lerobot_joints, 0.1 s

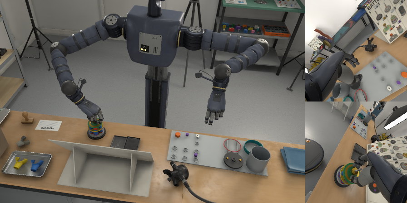R joints 59 54 -71 97 101 -62 -55, 487 -190 101, 0 0 -100, 5 100 0, 29, tips 15 25 125, 23 69 126, 7 69 125, -10 40 66, -21 38 59. L joints 88 94 -88 128 66 -60 41, 440 379 234, 0 0 -100, -100 0 0, 31, tips 15 -24 125, 24 -70 126, 6 -70 125, -10 -40 66, -21 -39 59. Torso joints 830. Base. Camera 1375 335 1112, -73 -18 -66, -26 96 3
{"right_j1.pos": 58.8, "right_j2.pos": 54.2, "right_j3.pos": -71.1, "right_j4.pos": 97.3, "right_j5.pos": 101.1, "right_j6.pos": -61.7, "right_j7.pos": -55.2, "right_grip.pos": 30, "right_thumb_x.pos": 15.0, "right_thumb_y.pos": 25.1, "right_thumb_z.pos": 124.5, "right_index_x.pos": 23.4, "right_index_y.pos": 68.9, "right_index_z.pos": 125.7, "right_middle_x.pos": 6.6, "right_middle_y.pos": 69.2, "right_middle_z.pos": 125.3, "right_ring_x.pos": -9.9, "right_ring_y.pos": 39.9, "right_ring_z.pos": 65.5, "right_little_x.pos": -21.0, "right_little_y.pos": 38.4, "right_little_z.pos": 59.3, "left_j1.pos": 87.7, "left_j2.pos": 93.5, "left_j3.pos": -88.0, "left_j4.pos": 128.4, "left_j5.pos": 66.5, "left_j6.pos": -60.0, "left_j7.pos": 41.1, "left_grip.pos": 32, "left_thumb_x.pos": 15.4, "left_thumb_y.pos": -24.1, "left_thumb_z.pos": 124.7, "left_index_x.pos": 24.0, "left_index_y.pos": -69.8, "left_index_z.pos": 125.7, "left_middle_x.pos": 6.3, "left_middle_y.pos": -70.0, "left_middle_z.pos": 125.2, "left_ring_x.pos": -10.2, "left_ring_y.pos": -40.0, "left_ring_z.pos": 66.1, "left_little_x.pos": -21.1, "left_little_y.pos": -38.7, "left_little_z.pos": 59.3, "t1.pos": 829.6, "forward.pos": 0.0, "left.pos": 0.0, "turn_left.pos": 0.0}

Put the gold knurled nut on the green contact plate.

{"right_j1.pos": 61.5, "right_j2.pos": 46.8, "right_j3.pos": -70.9, "right_j4.pos": 87.1, "right_j5.pos": 107.1, "right_j6.pos": -78.1, "right_j7.pos": -79.2, "right_grip.pos": 20, "right_thumb_x.pos": 14.9, "right_thumb_y.pos": 29.4, "right_thumb_z.pos": 124.5, "right_index_x.pos": 23.4, "right_index_y.pos": 63.6, "right_index_z.pos": 125.7, "right_middle_x.pos": 6.6, "right_middle_y.pos": 64.7, "right_middle_z.pos": 125.3, "right_ring_x.pos": -9.8, "right_ring_y.pos": 39.9, "right_ring_z.pos": 66.5, "right_little_x.pos": -20.6, "right_little_y.pos": 38.5, "right_little_z.pos": 59.6, "left_j1.pos": 87.7, "left_j2.pos": 93.5, "left_j3.pos": -88.0, "left_j4.pos": 128.4, "left_j5.pos": 66.5, "left_j6.pos": -60.0, "left_j7.pos": 41.0, "left_grip.pos": 32, "left_thumb_x.pos": 15.4, "left_thumb_y.pos": -24.1, "left_thumb_z.pos": 124.7, "left_index_x.pos": 23.9, "left_index_y.pos": -69.9, "left_index_z.pos": 125.6, "left_middle_x.pos": 6.2, "left_middle_y.pos": -70.0, "left_middle_z.pos": 125.2, "left_ring_x.pos": -9.8, "left_ring_y.pos": -40.7, "left_ring_z.pos": 66.5, "left_little_x.pos": -20.8, "left_little_y.pos": -38.7, "left_little_z.pos": 59.3, "t1.pos": 829.6, "forward.pos": 0.0, "left.pos": 0.0, "turn_left.pos": 0.0}
